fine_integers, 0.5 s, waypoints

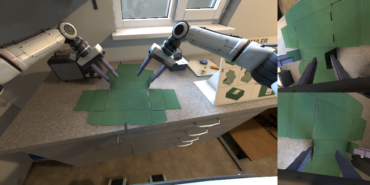R 582 -81 70, 3 52 -85, 5 85 52, 79. L 593 107 69, -3 -52 -86, 5 85 -52, 46. Base. Head -5 47. Camera 149 -7 408, 68 -6 -73, -8 -100 0
58240,-8140,7023,926,30093,8426,7947,59256,10739,6917,-917,-30076,8381,4617,0,0,0,-820,8195

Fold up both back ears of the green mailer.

58482,-4422,3732,917,30504,6789,4521,58963,6967,3629,-951,-30529,6754,4475,-3,-2,4,-818,8195
